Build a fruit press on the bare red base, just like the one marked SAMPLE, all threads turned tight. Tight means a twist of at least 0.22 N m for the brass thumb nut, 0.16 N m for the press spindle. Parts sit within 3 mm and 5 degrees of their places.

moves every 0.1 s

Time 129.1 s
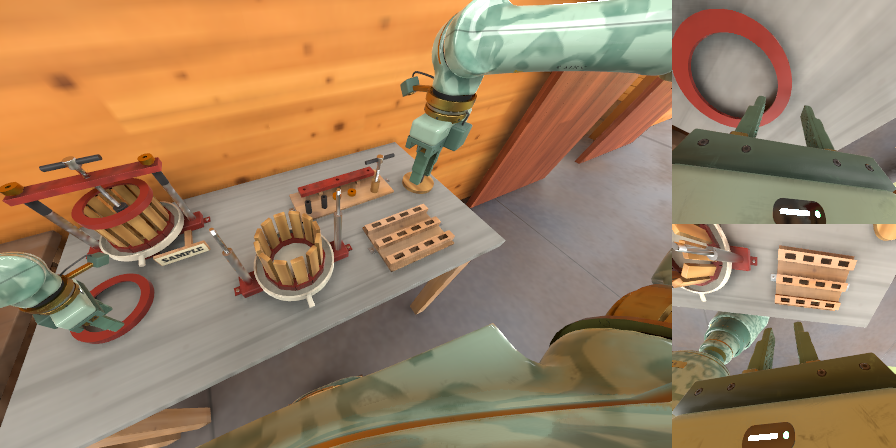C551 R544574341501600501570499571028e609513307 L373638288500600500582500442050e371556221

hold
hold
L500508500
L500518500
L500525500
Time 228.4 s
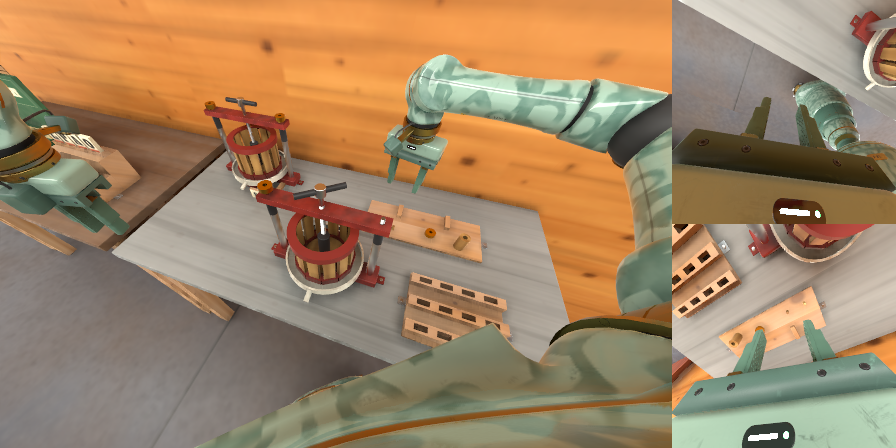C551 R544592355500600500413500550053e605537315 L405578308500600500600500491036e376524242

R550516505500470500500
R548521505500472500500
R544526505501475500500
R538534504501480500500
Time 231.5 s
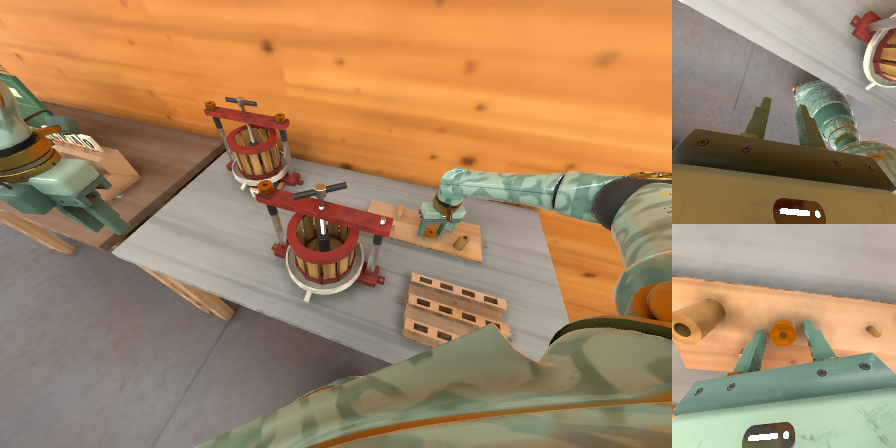C551 R576648360499600500400499498053e611558306 L405578308500600500600500491036e376524242

R501499499500500500460
R501500499500500500460
R500500499500500500460
R500500500500500500490
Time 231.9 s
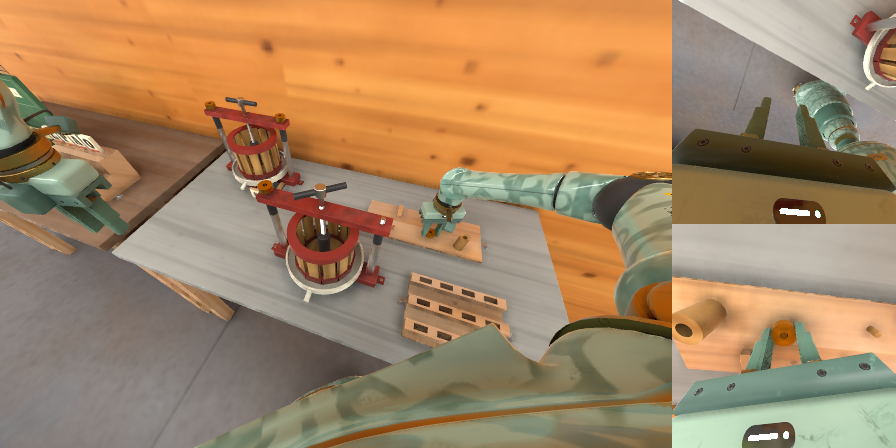C551 R576648360499600500400499498031e612558306 L405578308500600500600500491036e376524242

R500500500500500500490
R500500500500500500490
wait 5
R500490500 L507498504500494500516
R500478499500499500500 L515497509500488500500
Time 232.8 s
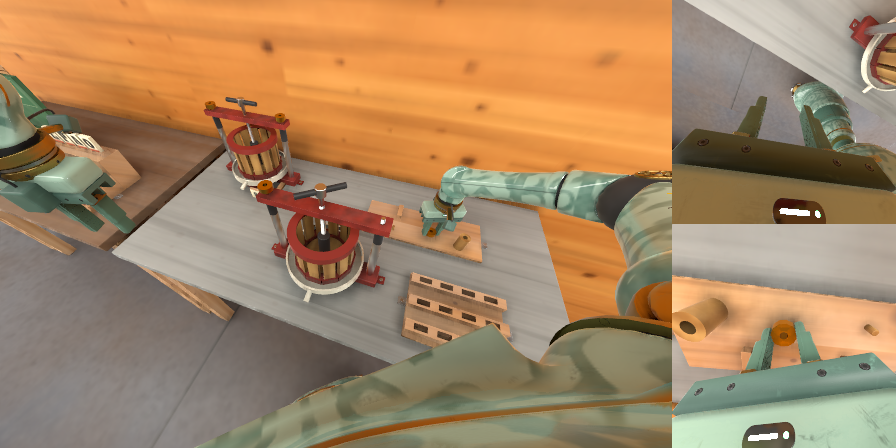C551 R576646360500600500400500498031e612558306 L407578309500600499600500497052e376523243

R498465499500497500500 L523495514500481500500
R496456497500493500500 L529493517500476500500
R493449496500488500500 L533493519500472500500
R491447494499483500500 L536493521501470500500
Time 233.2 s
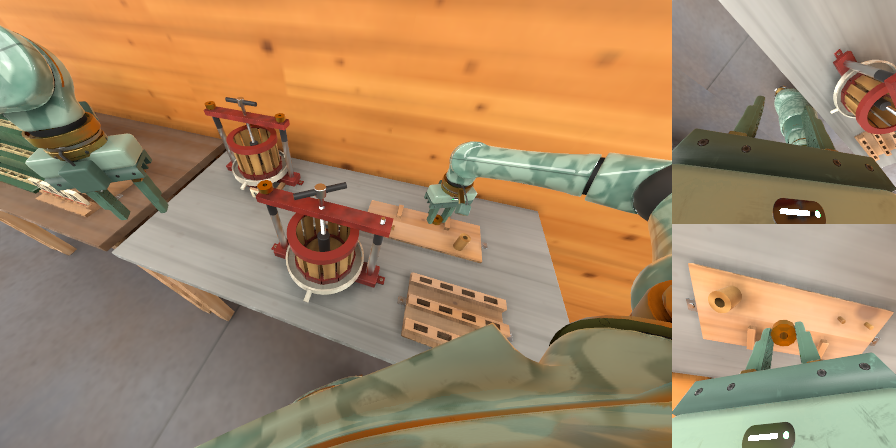C551 R575630359500600501401500488031e617551303 L418576316500600499596500527052e383518253

R490446493499479500500 L537492522501469500500
R489446492499478500500 L537492522501469500500
R489445492499478500500 L537492523500469500500
R488445492499478500500 L537492522500469500500
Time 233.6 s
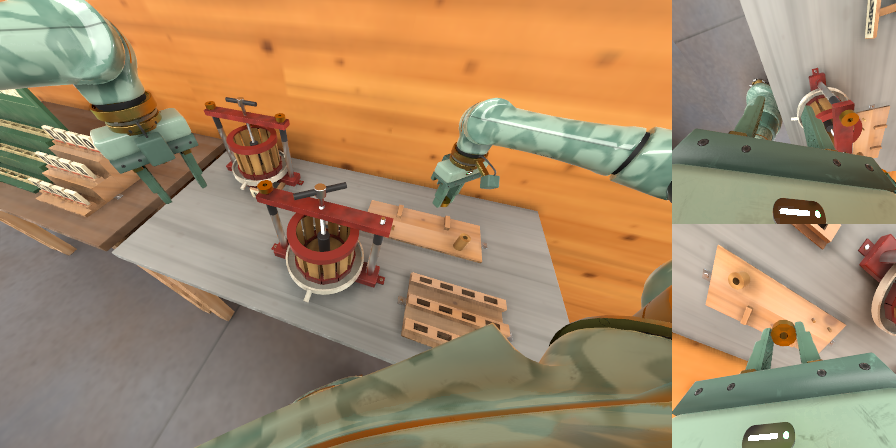C551 R570604355500600502411501454031e620544301 L435572327500600499570501571052e395511264

R488446491499477500500e500482502 L537492522501469500500
R486447490499476500500e498483504 L537492522501469500500
R481450487499475500500 L538494523501469500500
R473456482499473499500 L539497523501471500500
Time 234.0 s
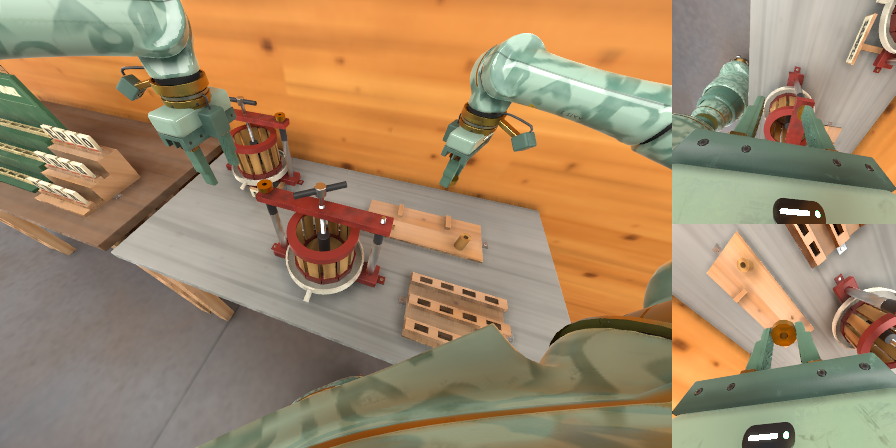C551 R564582350500600502433502426031e620537302 L451569337499600499531501595052e412505274

R465468476499473499500 L536506521501478500500
R458480472499473500500 L529515517501486500500
R454489470499474500500 L520517513
R454496469499476500500 L512515508501498499500
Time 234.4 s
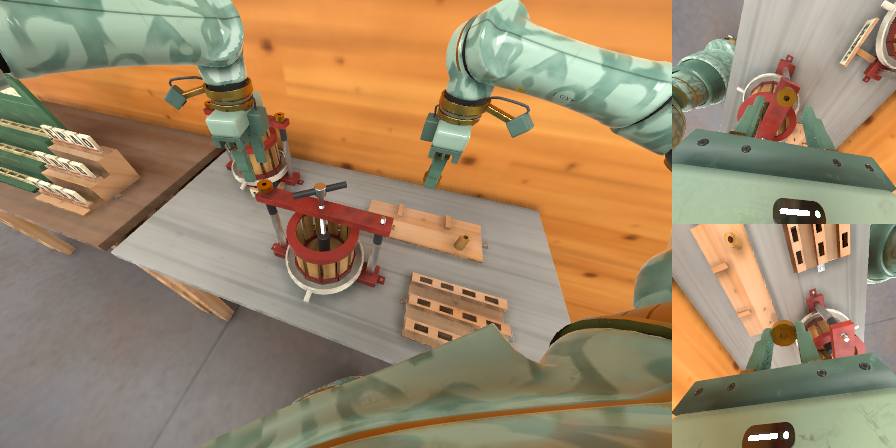C551 R547575338502600502465502406031e614534308 L462574343499600499513501599052e426509281

R453499467500477501500 L506509504
R453500467499477501500
R457501470499479500500
R464503475499482500500
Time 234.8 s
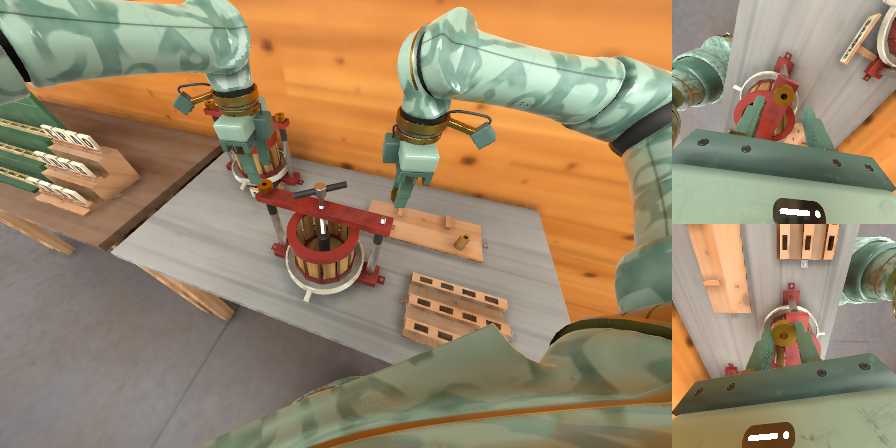C551 R530575326502600502495502400031e602533317 L463576344500600500513500599052e427510282

R477509484500488501500
R489513492500494501500
R497509497
hold
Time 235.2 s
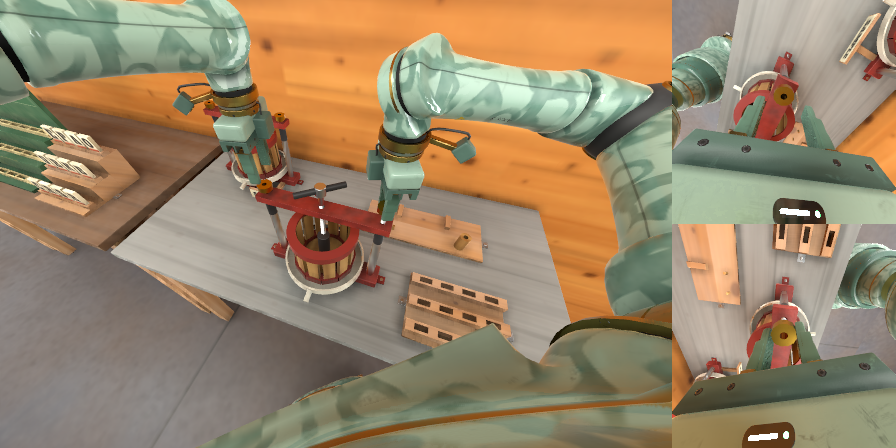C551 R525579323501600502504502400031e597536320 L463576344500600500513500599052e427510282

hold
R500504499 L500507499
R500508500 L500515499
R500509500 L500519499
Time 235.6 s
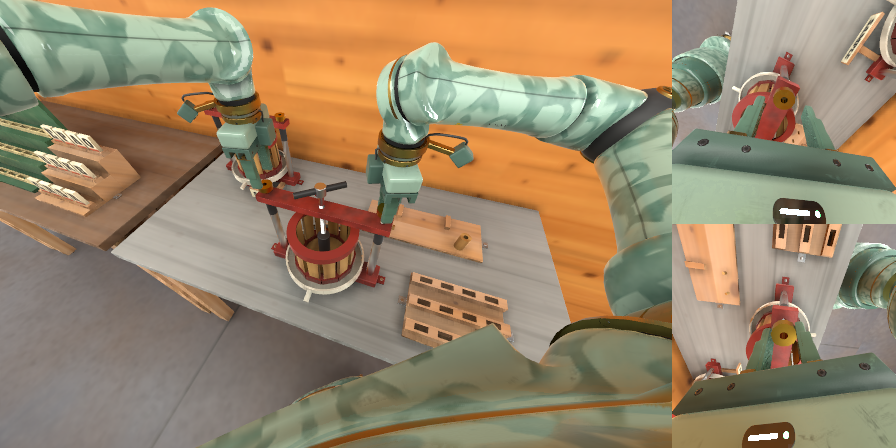C551 R525582323501600502504502400031e597537320 L463580344500600500513500599052e427512282

R500507500 L500520499
R500506499 L500518499
R500506499 L500513499500500500460
R500506499 L500507500500500500460
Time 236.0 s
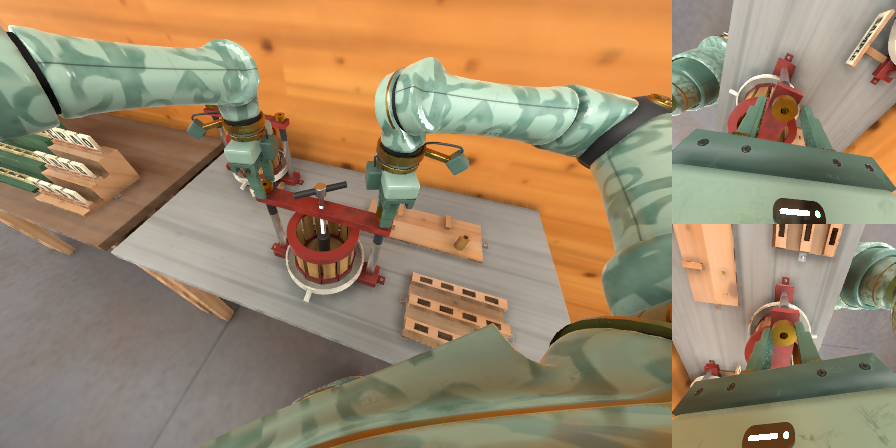C551 R525585323501600502504502400031e597539320 L463587344500600500513500599034e426516283

R500505499 L500502500500500500460
L500500499500500500490
R499502499 L500500499500500500490
L500500499500500500490
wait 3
R499502499500525501500 L500501499500525500500
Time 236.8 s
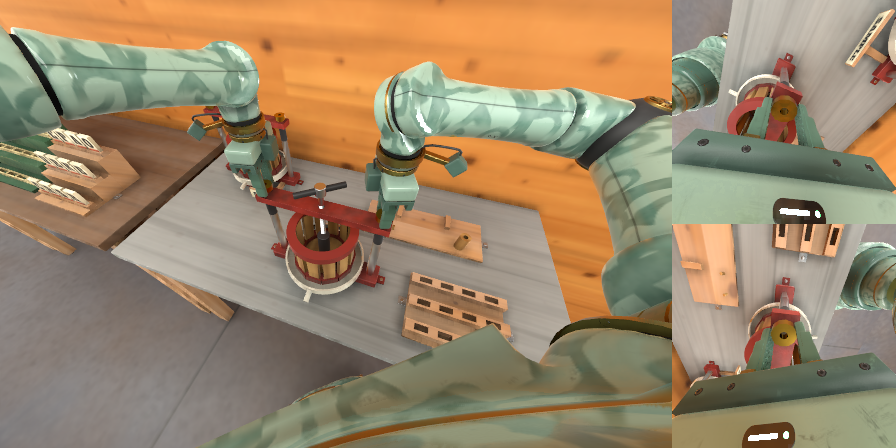C551 R525585323501600502500502400031e597540320 L463587344500600500517500599033e426516284

R499502499500550501500 L500501499500550500500
R499502499500560500500 L500501499500560500500
R499502499499560500500 L500501500500561500500
R499502499499561501500 L500501500500561500500
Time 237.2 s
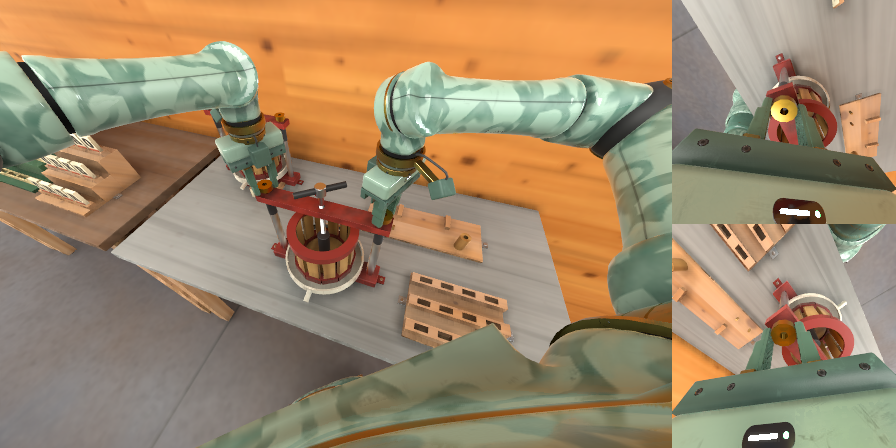C551 R525586323501600502424502435031e598535320 L463587344499600500586500551033e423522284

R499502499500562501500 L500501500500561500500
R499501498500561500500 L501501500499561500500
R499501498499561500500 L501501500499562500500
R498501498500562500500 L501501500500561500500e499514501
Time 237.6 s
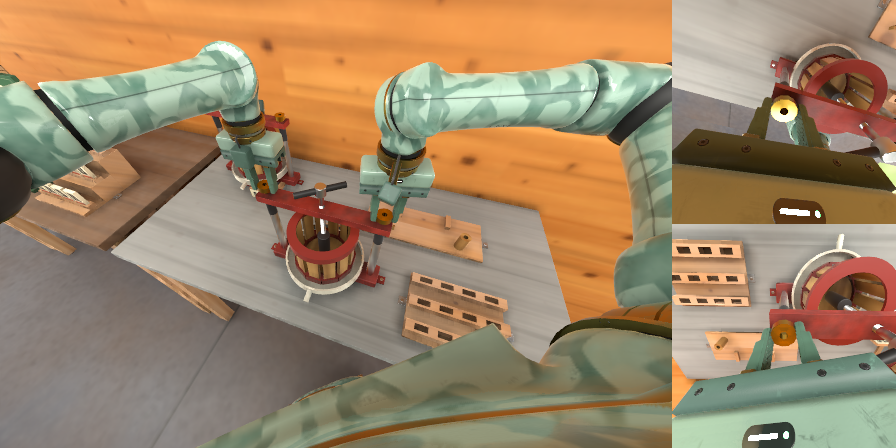C551 R526586323501600502402501518031e598530319 L463587344499600500594501465033e421529285

R498501498500561500500 L501501500500560499500
R498501498500561501500 L502501500500561499500
R498501498500562501500e499484498 L502501500500562499500
R498501498500561501500 L502501500500562499500
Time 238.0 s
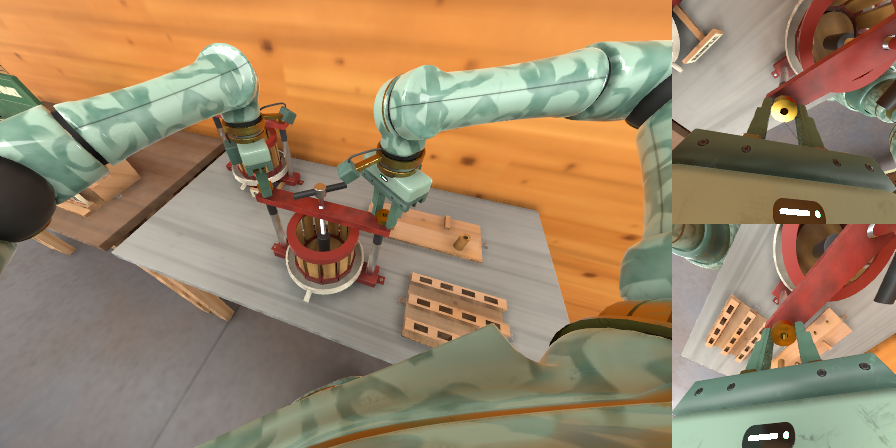C551 R526586323502600502453499588031e597524319 L463587345499600500532501405033e421536285

R498501499500561501500 L502501499500561499500
R498501499500561501500 L502501499499560499500
R498501499500561501500 L503501499499561499500
R498501499500561501500 L503501498500561499500
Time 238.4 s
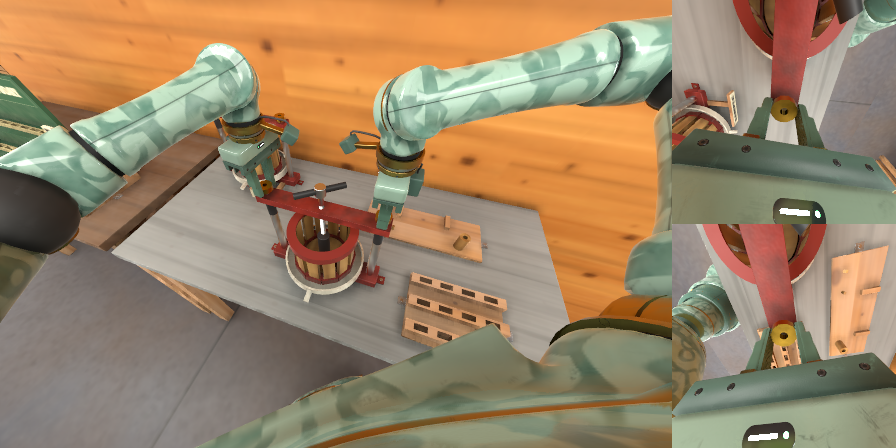C551 R526586323502600501539498592031e596518318 L463587345499600501447500415033e422542285

R498501499500561501500 L502501498500561499500
R498501500501561501500 L502501498499561500500
R498501500501562501500e494481496 L502501498499562500500
R498501500501562501500 L502501498499562499500
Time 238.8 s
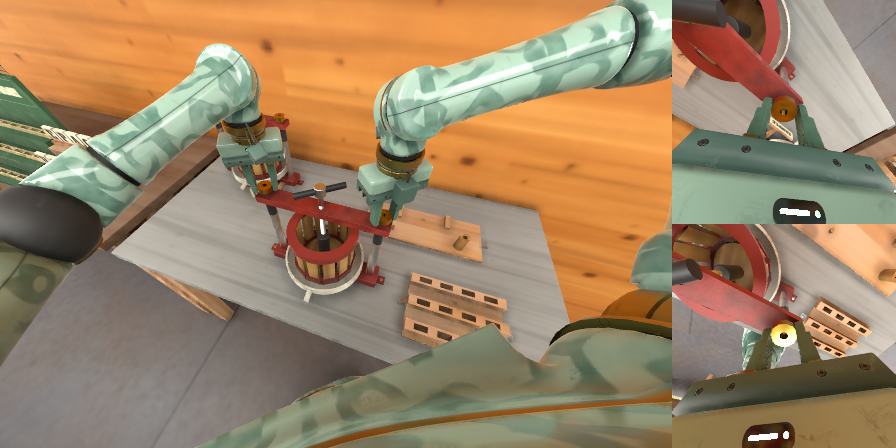C551 R526586323502600501596498527031e594511316 L463587345499600501401499489033e424547285

R498501500500561500500e495488498 L502501497499561499500
R499501500500561500500e497494499 L501501497499561499500
R499501500501559500500 L501501497499559499500
R499501500501546500500 L501501498499546500500
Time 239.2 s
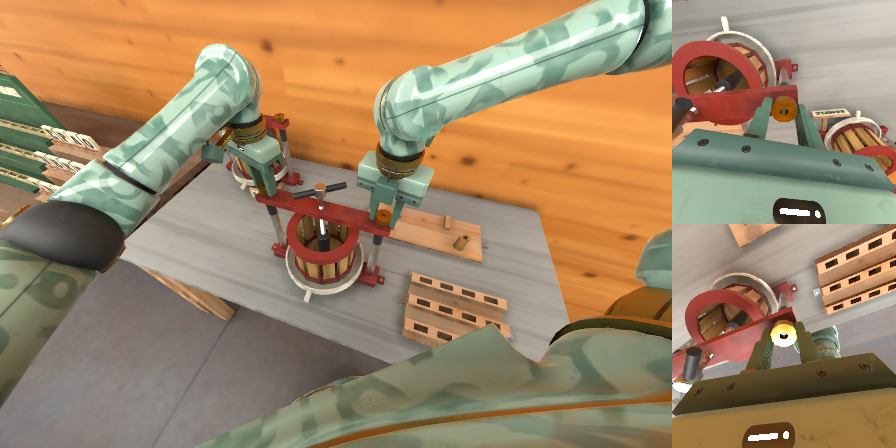C551 R526587323502600501584499446031e592506315 L463587345500600501425499567033e426553285

R499501500501529500515 L501501498499529500513
R499501500501515500500 L500501498499515500500
hold
R500499500500501500500
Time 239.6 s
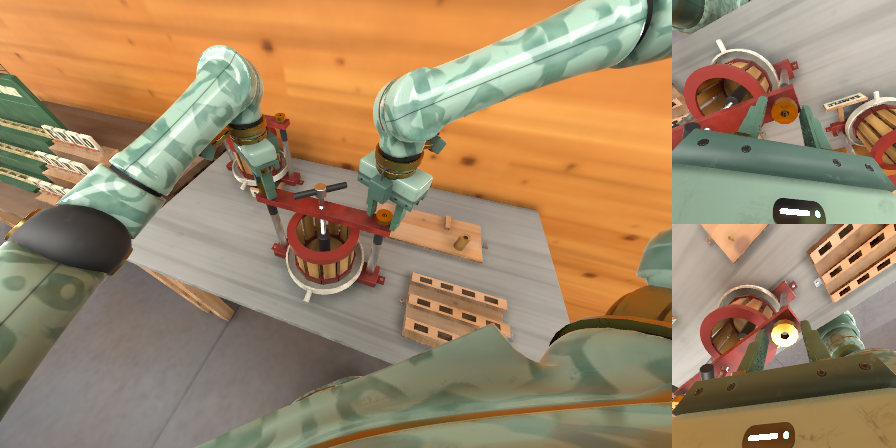C551 R526587323502600501573499431046e591504315 L463587345500600501440499580046e428554285

R501499499500496500500 L500499499500496500500
R501499499500475500500 L501499499501475500500
R500500499500453500500 L500499500501453500500
R499500500500442500500 L500500500500442500500
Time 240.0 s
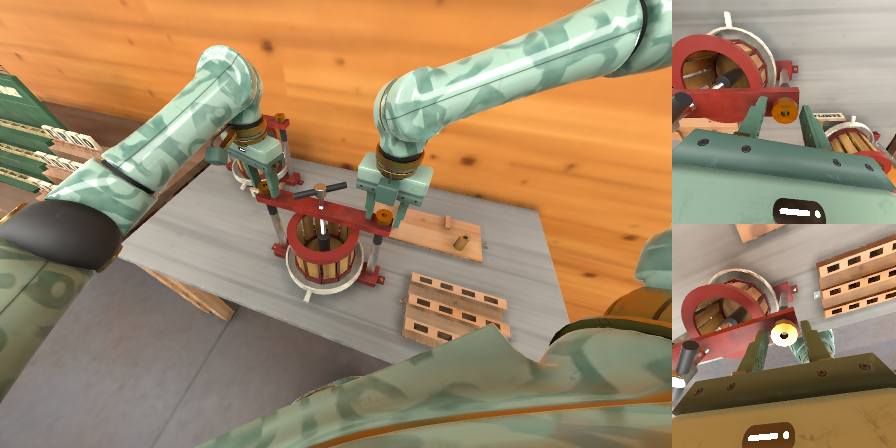C551 R526587323502600501592499460046e593507315 L463587345500600501416499554046e426552285

R500500500500440500500 L500499500500439500500
R500500500500440500500 L500499499500440500500
R500500499500440500500 L500499499500440500500
R500500499500440500500 L500499500500440500500
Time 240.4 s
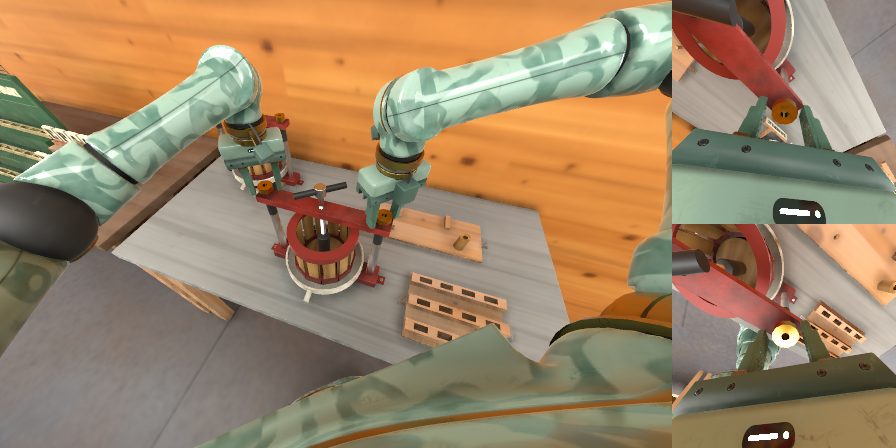C551 R526587323501600501583498556046e595514317 L463587345499600500409500458046e423546285

R500500500500440500500 L500499500500440500500
R500500500500440500500 L500500499500440500500
R500500499500439500500 L500500499501439500500
R500499499500439499500 L500499500501439500500
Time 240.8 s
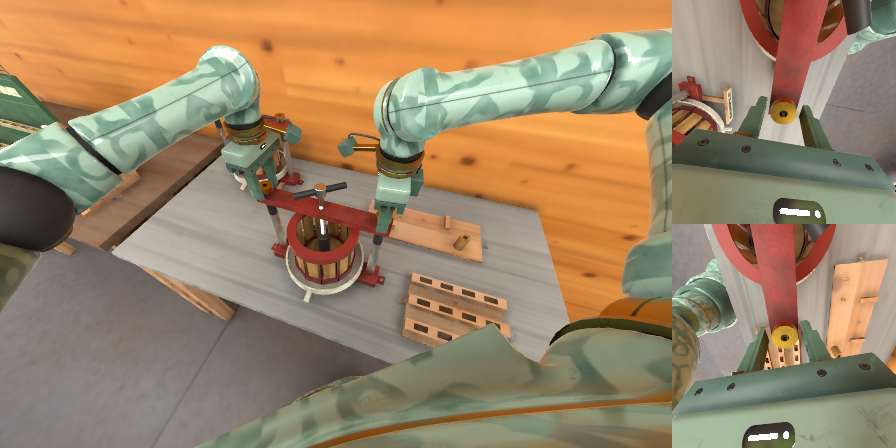C551 R526587323501600501508499600046e597521318 L463588344499600501475501403046e422540285

R500499500500439499500 L500499499500439500500
R500500500500440500500 L500499499500440499500
R500501499500440500500 L500499500500440500500
R500500499500440500500 L500499500500440500500
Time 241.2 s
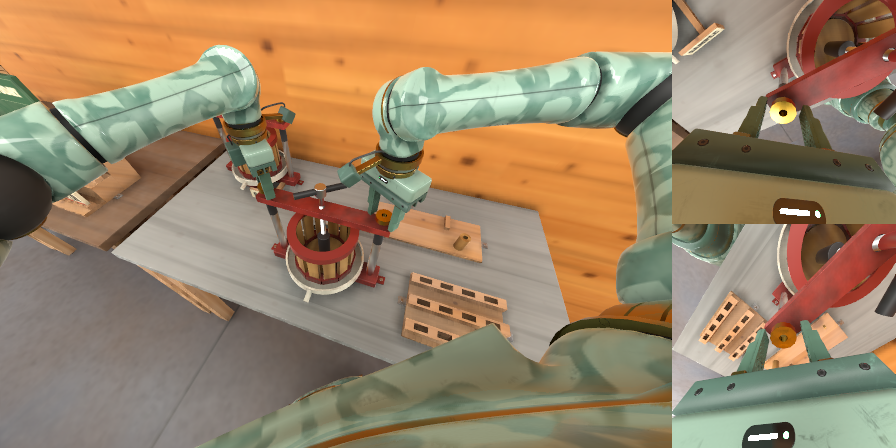C551 R525587323501600501428500569046e597527319 L463588344499600500560501420046e421534285

R500499499500439500500 L500499499500439500500
R501500500500440500500 L500499499500440499500
R500500500500440500500 L500499499500440499500
R500500499500440500500 L500500500500440500500
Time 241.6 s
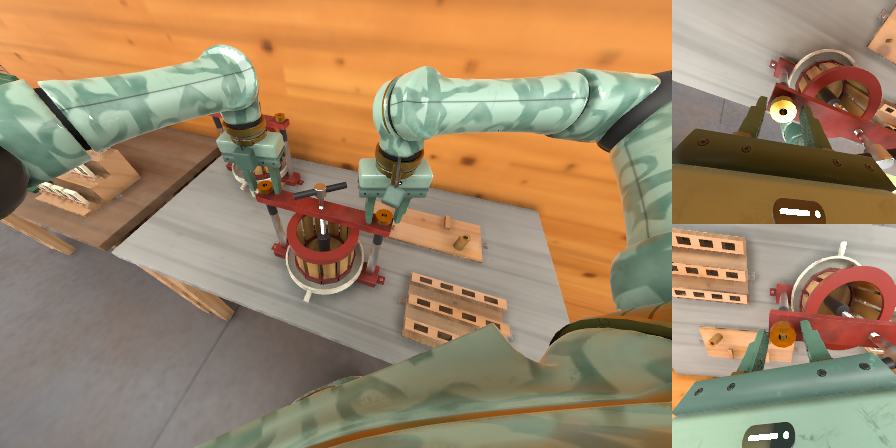C551 R525587323501600501401501487046e598532320 L463588344500600500600500496046e422529285

R500500499500439500500 L500499500500440500500
R500500499500440500500 L500499499500440500500
R500499500500440500500 L500499499500440500500
R500499500500439500500 L500499499500439500500
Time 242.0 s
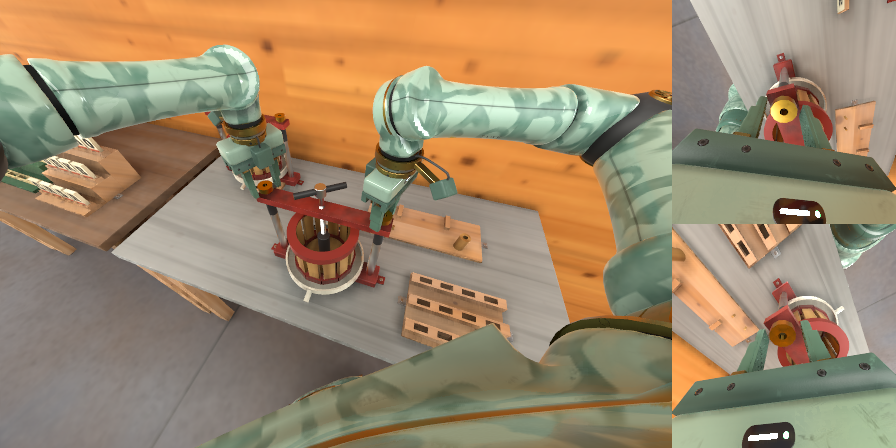C551 R525586323501600502448502415046e597538320 L463588344499600500566501575046e424523284

R500500500500443500500 L500499500500443500500e508482498
R500500499500456500500 L500499500500456500500
R500500499500472500460 L500499500501472500460
R500500499500487500460 L500500499501487500460
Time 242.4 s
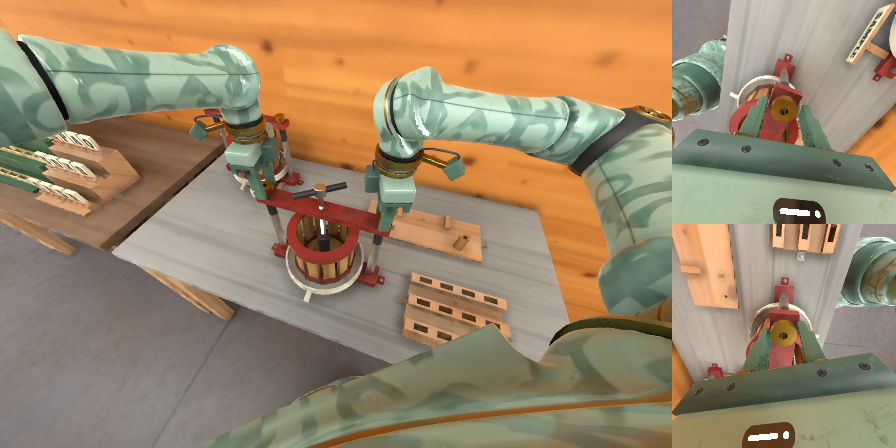C551 R525587323501600502502502400031e597543320 L463588344499600500515500599033e426517284

R500500499500496500462 L500500499500496500460
L500500499500500500490
R500500499500500500500 L500500499500500500490
L500500499500500500490
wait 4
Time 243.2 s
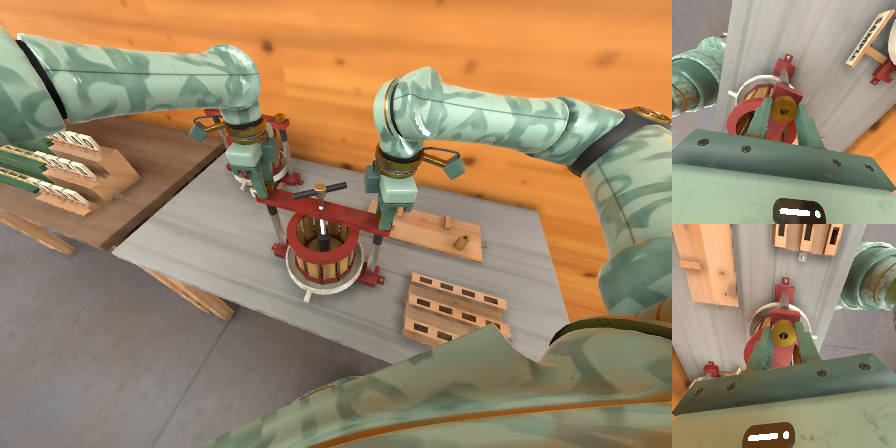C551 R525587323501600502504502400031e597543320 L463588344499600500513500599033e426517284

R500500499500525500500 L500500499500525500500
R500500499500550500500 L500500499500550500500
R500500499500560500500 L500500499500560500500
R500500499500560500500 L500500500499560500500
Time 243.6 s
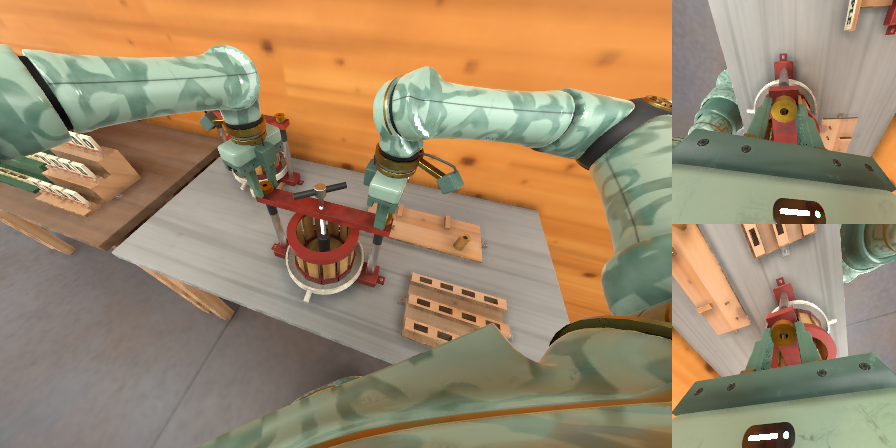C551 R525587323501600502449502414031e597539320 L463588344499600500565500576033e424521284

R500500498500561500500 L500500500499561500500
R499500498500562500500 L500500500500561500500
R499500498500561500500 L501500500500560499500
R499500498500560500500 L501500500500561499500
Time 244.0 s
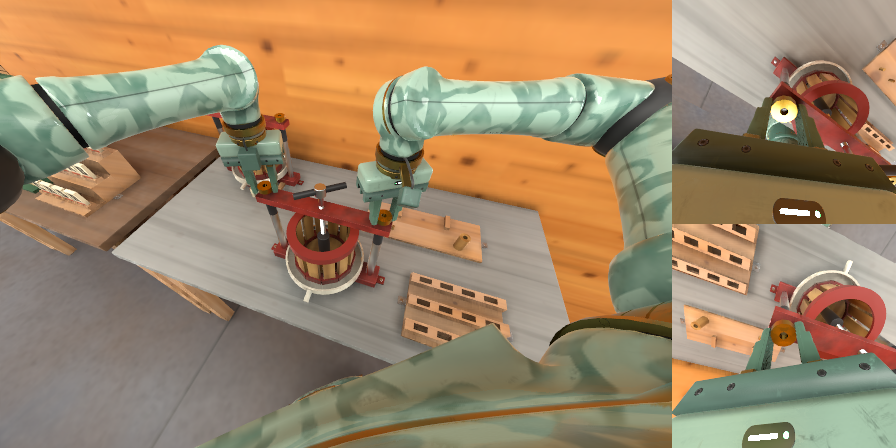C551 R525587323501600501401501485031e598533320 L463588344499600500600501498033e421528285

R499500498500561500500 L501500500500562499500
R498500498500561500500 L502500500500561499500e500512501
R498500498500560500500 L502500500500560499500
R498500498500561500500 L502500500500560499500
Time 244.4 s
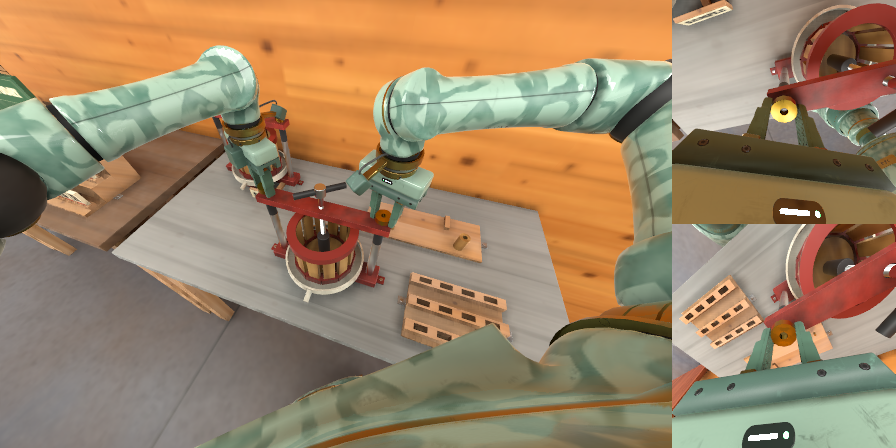C551 R526587323501600501426500567031e598528319 L463588344499600500561501421033e421534285

R497500498500561500500 L502500500500561499500
R497500498500561500500 L503500499500562499500
R497500499500561501500 L503500499500561499500
R497500499501562501500 L503500499499561499500
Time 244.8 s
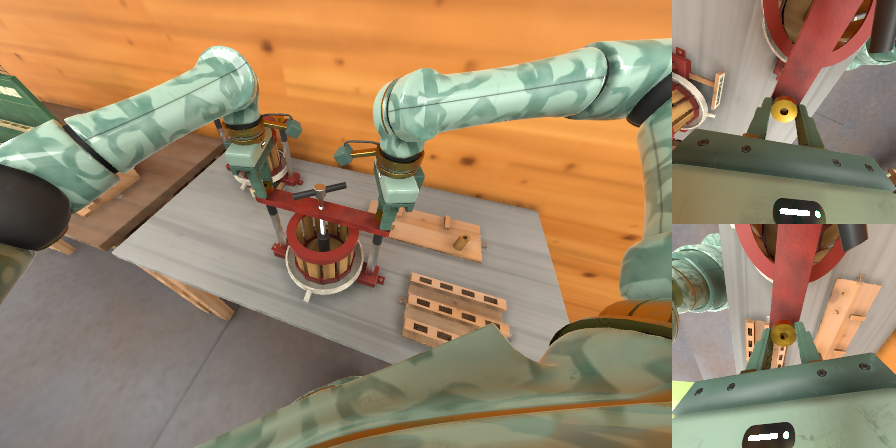C551 R526587323502600501506499600031e597522318 L463588345499600501477501403033e421540285

R497500499501561501500e496484498 L503500499499561499500
R497500499501561501500 L503500498499561499500
R497500500500561501500 L502500498500561499500
R498500500500561501500 L502500498500562499500
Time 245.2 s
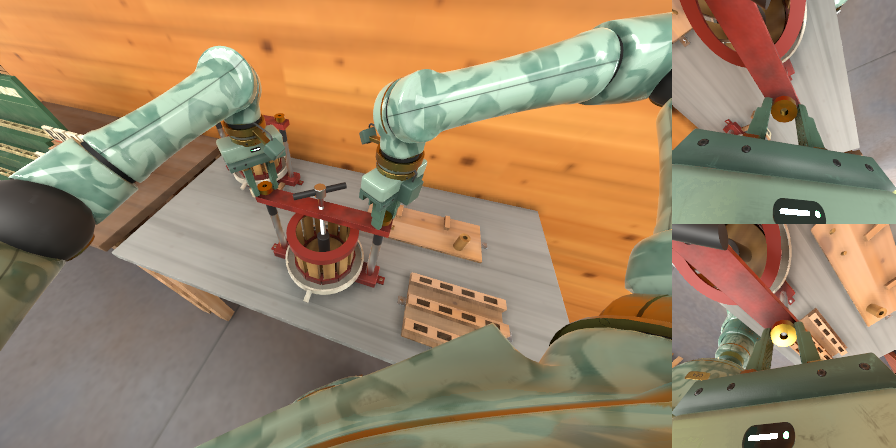C551 R526587323502600501581498558031e596516317 L463588345499600501410500456033e423546285

R498500500501561500500 L502500498499562499500
R498500500501561500500 L502500498499561500500
R498500500501562500500 L501500498499561500500
R499500500501559500500e492480495 L501500498500559499500
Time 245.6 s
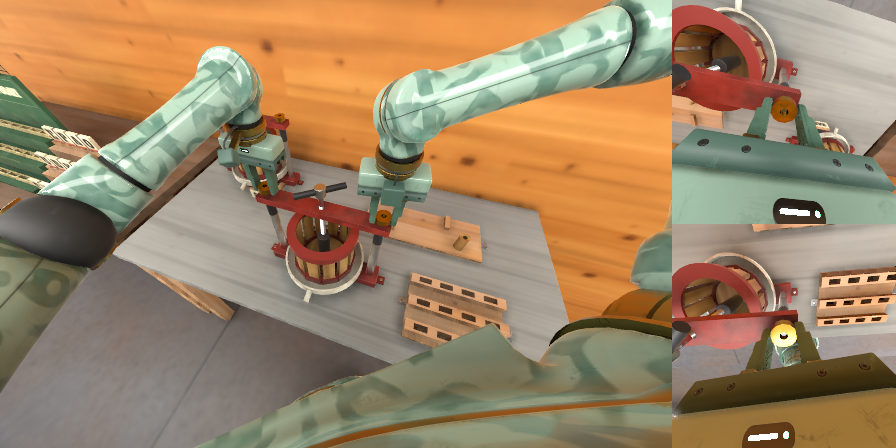C551 R526587322502600500596498473031e593510316 L463588345499600501409499542033e426551285

R499500500501545500500 L501500498500545499500
R499499500501529500515 L501500498499529499513
R499499500501514500500 L501500498499514500500
hold
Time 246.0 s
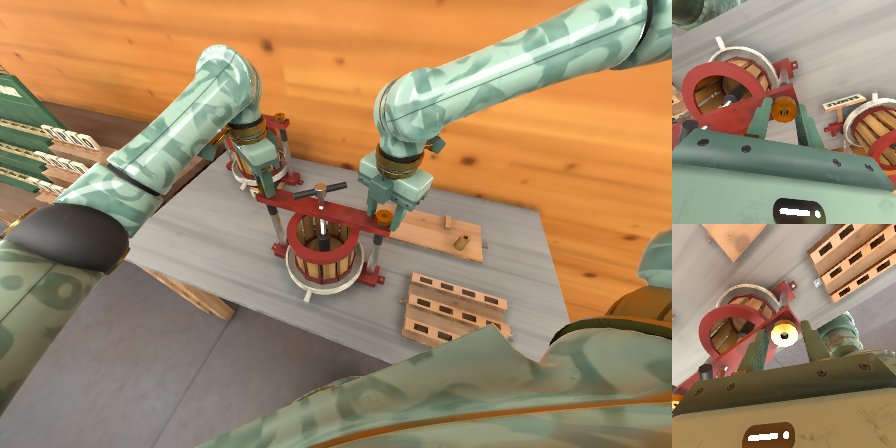C551 R526587322502600501573499432046e591504314 L463587345500600501439499579033e427554285

L500500498500501500500
R501500499500500500500
hold
R500500500500496500500 L501500499500496500500
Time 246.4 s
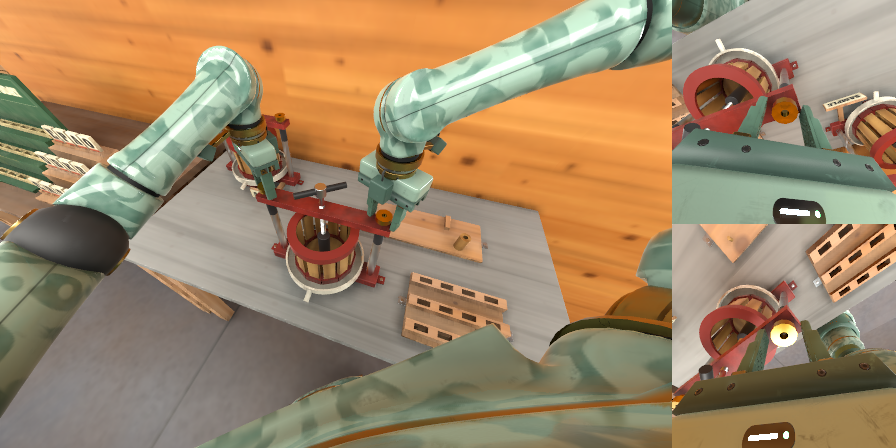C551 R526587323502600501573499431046e592504315 L463587345500600501439499580046e427554285

R500499500500475500500 L501500500500475500500
R500499500500453500500 L500499500500453500500
R500500499500442500500 L500499500500442500500
R500500499500440500500 L500499500500439500500
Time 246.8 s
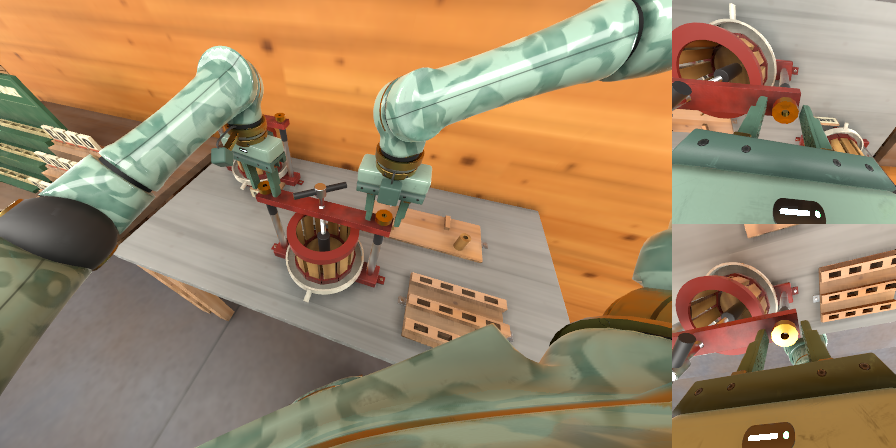C551 R526587323502600501598499481046e594509316 L464588345500600501406499535046e425550285

R500500499500439500500 L499499499500439500500
R500500500500439500500 L500499499500440500500
R500500500500440500500 L500499499501440500500
R500500500500440500500 L500499500501440500500
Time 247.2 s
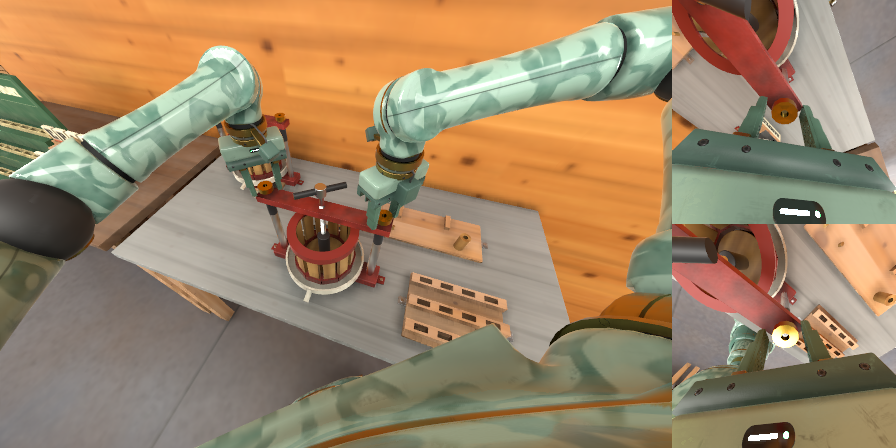C551 R526587323501600501576498564046e596516317 L464588344499600501414500449046e423544285

R500500499500439500500 L500499500500439500500
R500499499500440500500 L500499499500440499500
R500500499500440500500 L500499499500440500500
R500500499500440500500 L500499499500440500500
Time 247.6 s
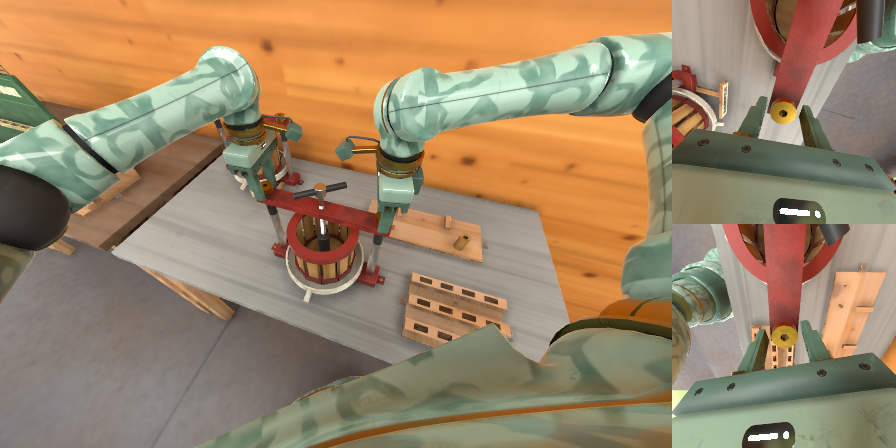C551 R525587323501600501497499600046e597522318 L463588344500600501486501401046e421539285

R500500500500439500500 L500499500500439500500
R500500500500441500500 L500499500500440500500
R500500499500441500500 L500499500500440500500
R500499499501439500500 L500500499500440499500
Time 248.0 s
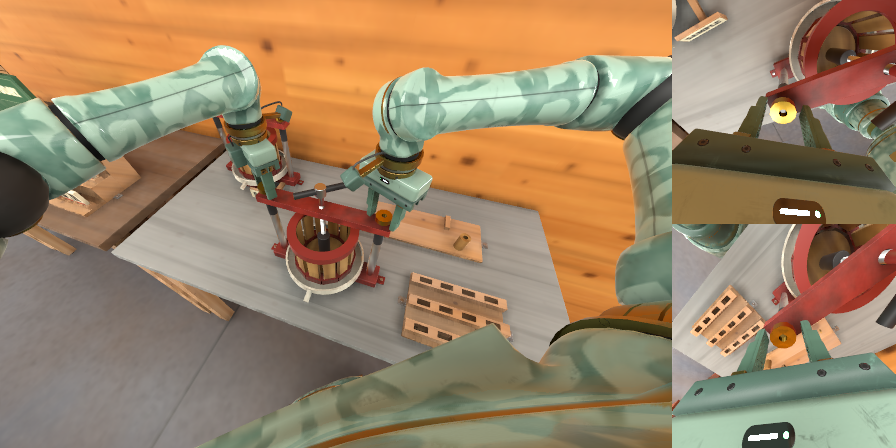C551 R525587323501600501421500561046e598528319 L463588344499600500568501427046e422533285

R500499499501439500500 L500500499500440499500
R500500500500440500500 L500499499500440500500
R500500500500440500500 L500499500500440500500
R501500500500439500500 L500499500500439500500
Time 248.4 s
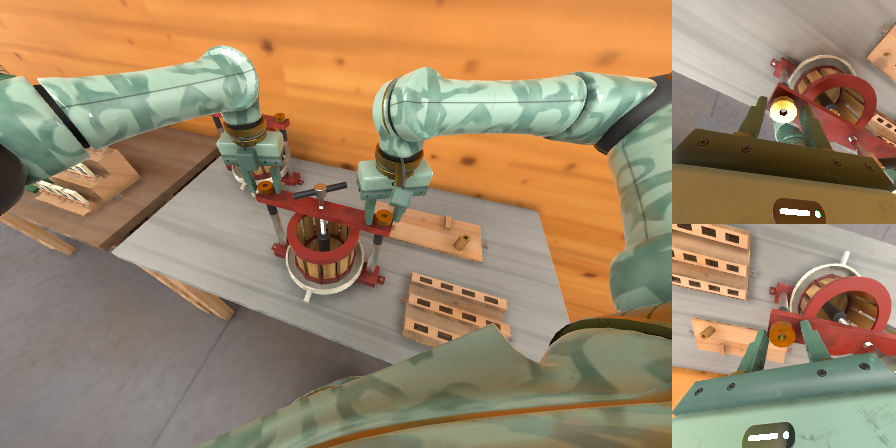C551 R525587323501600501403501476046e598534320 L463588344500600500600500507046e422527285

R500500499500440500500 L500499499500440500500
R500500499500441500500 L500499499500441500500
R500500499500439500500 L500499499500440500500
R500499500500443500500 L500499500500443500500
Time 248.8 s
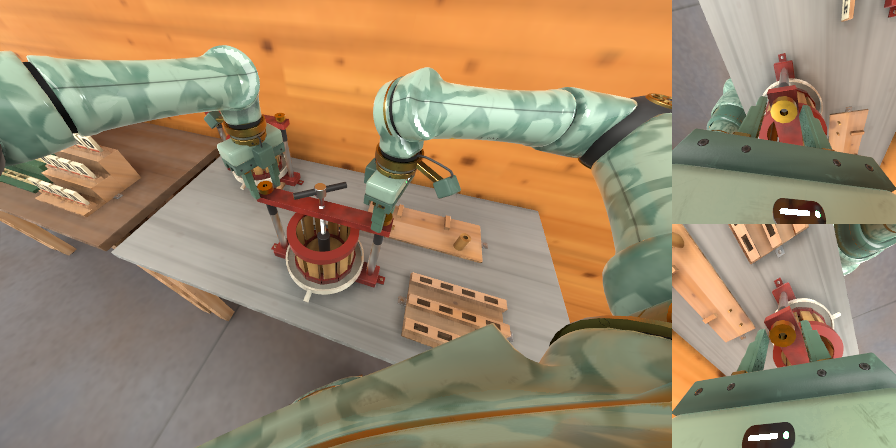C551 R525587323501600502457502410046e597540320 L463588344499600500558501582046e424521284

R500499500500456500500 L500499500500455500500
R500500499500471500460 L500499499501471500460
R500500499500486500460 L500499499501486500460
R500500499500496500468 L500500499500496500465
